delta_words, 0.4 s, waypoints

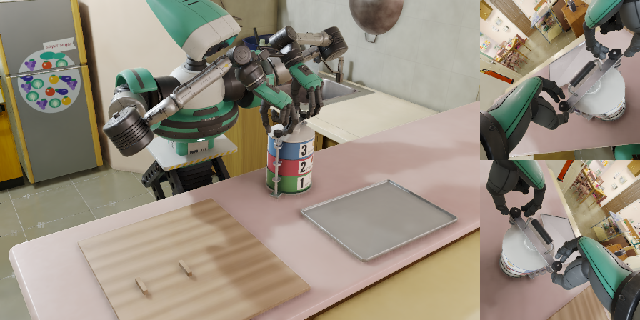R 97 493 1159, -1 100 0, 98 1 -19, 29, tips 15 25 124, 24 69 125, 6 69 125, -10 41 63, -22 40 56. L 186 495 1294, 1 100 0, -69 0 72, 29, tips 15 -25 124, 24 -69 125, 6 -69 125, -10 -40 62, -22 -40 56. Base. Camera 701, 0 45 89, 100 1 0

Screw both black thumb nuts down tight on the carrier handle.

R right 1 down 1 near 2 tipaway 1 ccw 27 close 1t500500500i500500500m500500500r500500503l500500503 L left 1 near 1 ccw 25 close 1t500500500i500500500m500500500r500500504l500500503 B500500500
